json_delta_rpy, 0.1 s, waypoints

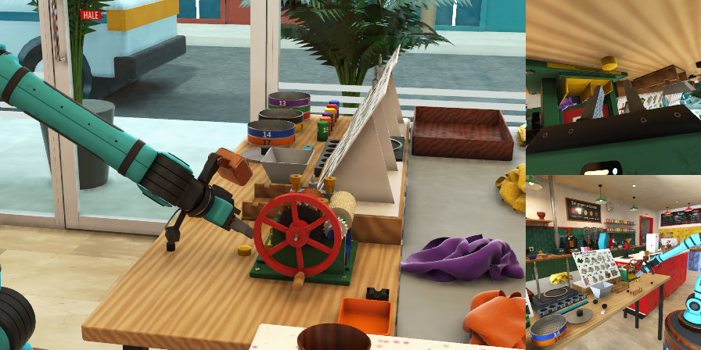R 557 124 836, 57 55 -62, -70 72 0, 36. Base. Camera 775 -1351 1414, -11 95 -30, 99 12 1

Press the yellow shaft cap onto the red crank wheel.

{"arm": {"position": {"x": 0.4, "y": 0.3, "z": -23.4}, "rotation": {"roll": 0.2, "pitch": 0.0, "yaw": 0.0}}, "base": {"forward": -0.1, "left": -0.9, "turn_left": 0.0}}
